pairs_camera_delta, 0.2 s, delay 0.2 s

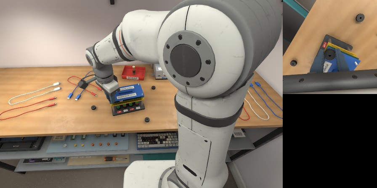R -143 20 604, 0 67 75, -71 -53 47, 24. Base. Camera 582, 0 -67 -74

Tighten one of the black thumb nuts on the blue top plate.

position x=+0 y=-1 z=+1 rotation rx=-0.1 ry=+37.3 rz=+42.4 grip=-6
